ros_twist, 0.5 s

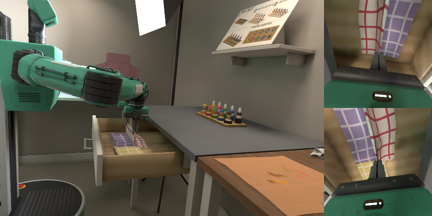R 504 -239 752, 0 0 -100, 100 -1 0, 2. L 502 -53 751, 0 0 -100, -100 2 0, 2. Base. Camera 278 -1181 1040, 35 92 -17, 94 -34 8

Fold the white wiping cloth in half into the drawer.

right_twist: {linear: {x: -0.055, y: 0.000, z: -0.041}, angular: {x: 0.00, y: 0.00, z: 0.00}}
right_gripper: {position: 0.000}
left_twist: {linear: {x: -0.055, y: 0.003, z: -0.041}, angular: {x: 0.00, y: 0.00, z: 0.00}}
left_gripper: {position: 0.002}
cmd_vel: {linear: {x: 0.000, y: 0.000}, angular: {z: 0.000}}
